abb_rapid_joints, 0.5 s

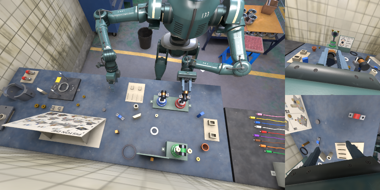R joints 70 82 -72 108 78 -72 114, 458 -425 974, 33 -1 -94, -94 -6 -33, 84. L joints 67 18 -110 120 -30 -107 99, 456 23 1002, 100 -1 0, -1 -100 -3, 27. Torso joints 417. Base. Camera 827 -167 1697, -40 -9 -91, -13 99 -4
T_ROB_R: MoveAbsJ [70.1,82.3,-72.4,108.0,77.8,-71.5,113.7], vmax, fine, tool0;
T_ROB_R: g_MoveTo 83.7;
T_ROB_L: MoveAbsJ [66.9,18.4,-109.7,119.6,-29.8,-107.2,99.3], vmax, fine, tool0;
T_ROB_L: g_MoveTo 27.3;
Set_torso [417.0];
Set_base [0.0,0.0,0.0];

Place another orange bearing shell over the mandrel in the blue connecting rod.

T_ROB_R: MoveAbsJ [63.8,83.2,-75.4,94.6,85.7,-79.2,121.5], vmax, fine, tool0;
T_ROB_L: MoveAbsJ [66.9,18.5,-109.7,119.6,-29.8,-107.2,99.4], vmax, fine, tool0;
T_ROB_L: g_MoveTo 24.5;
Set_base [0.1,-0.1,0.0];
